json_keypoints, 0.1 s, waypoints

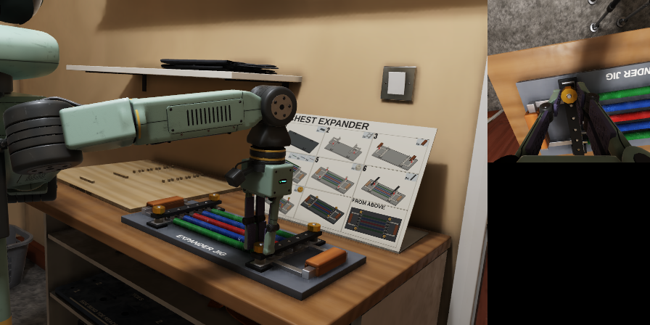R 435 -476 66, 0 0 -100, 18 98 0, 25. Base. Camera -175 -944 354, 75 64 -19, 66 -75 5
{"arm": {"points": [434.8, -475.8, 185.9, 430.7, -498.3, 65.9, 438.7, -453.6, 65.9]}, "base": [0.0, 0.0, 0.000]}

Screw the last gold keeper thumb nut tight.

{"arm": {"points": [436.2, -476.3, 186.0, 430.9, -503.6, 66.0, 440.3, -448.8, 66.0]}, "base": [0.2, -0.8, -0.001]}
